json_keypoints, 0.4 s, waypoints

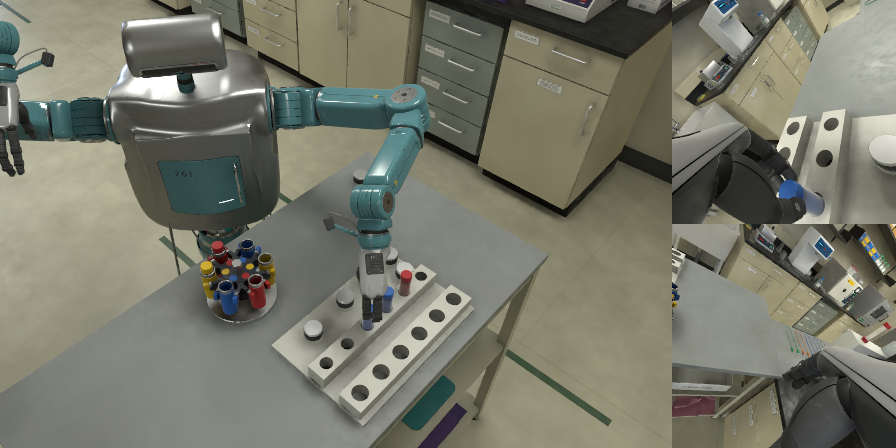R 299 -314 322, 0 0 -100, 100 -1 0, 96, tips 15 -12 123, 21 106 124, 4 106 125. L 609 352 102, 0 0 -100, -100 1 0, 17, tips 15 -30 124, 21 -62 125, 4 -63 125. Base. Camera 1280 200 1016, -71 9 -70, 12 99 1
{"right": {"points": [299.2, -313.6, 441.6, 241.4, -313.4, 321.5, 357.4, -314.5, 321.8], "thumb": [15.0, -12.1, 123.1], "index": [21.2, 105.7, 124.2], "middle": [4.0, 106.3, 125.3]}, "left": {"points": [609.7, 352.6, 221.7, 590.7, 352.6, 101.8, 628.0, 352.0, 101.6], "thumb": [15.2, -30.1, 124.1], "index": [21.5, -62.2, 125.1], "middle": [4.4, -62.7, 125.0]}, "base": [0.0, 0.0, 0.000]}

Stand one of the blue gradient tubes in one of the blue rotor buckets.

{"right": {"points": [299.5, -313.6, 441.8, 241.4, -313.7, 321.8, 357.4, -313.6, 321.8], "thumb": [15.0, -12.0, 123.1], "index": [21.2, 105.6, 124.3]}, "left": {"points": [609.3, 352.8, 250.9, 597.9, 352.4, 130.9, 620.7, 352.1, 130.9], "thumb": [16.4, -45.6, 119.7], "index": [20.5, -50.5, 121.3], "middle": [4.3, -56.8, 123.0]}, "base": [-0.1, -0.1, 0.000]}
